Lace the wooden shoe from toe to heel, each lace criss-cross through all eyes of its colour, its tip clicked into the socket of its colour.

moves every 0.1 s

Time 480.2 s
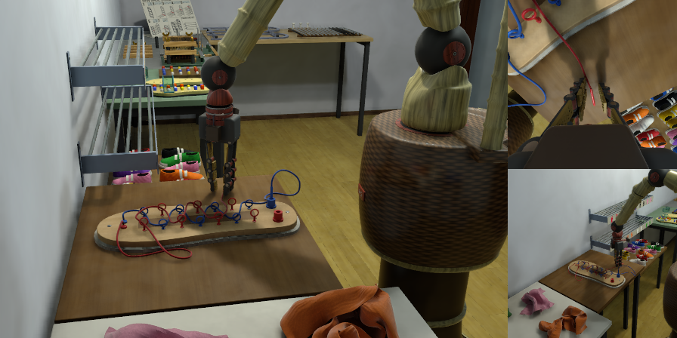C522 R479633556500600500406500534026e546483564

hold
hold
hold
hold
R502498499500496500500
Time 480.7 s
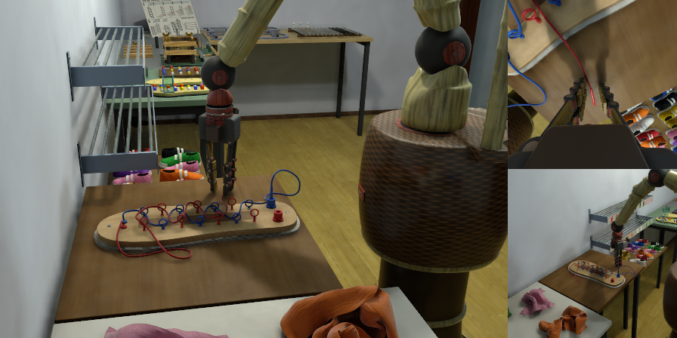C522 R479633556500600500406500534026e546483564

R503498498500492500500
R503499498500490500500
R503500499499491500500
R502503499499494500500
R501505500
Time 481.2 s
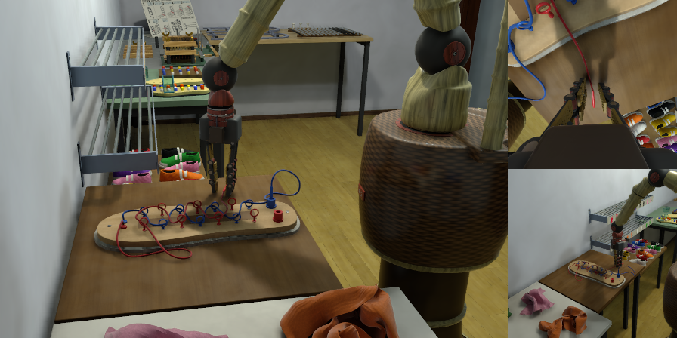C522 R480634554500600500402500521026e546483564

R501504500
R501501501
hold
hold
hold
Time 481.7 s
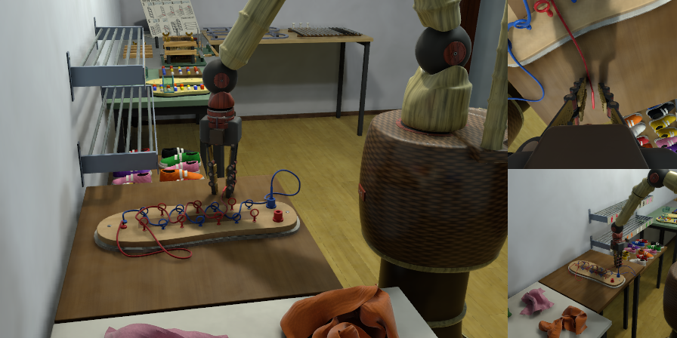C522 R480635554500600500402500520026e545484564

hold
R501501501500500500490
R501501501500500500490
R502501501500500500490
hold
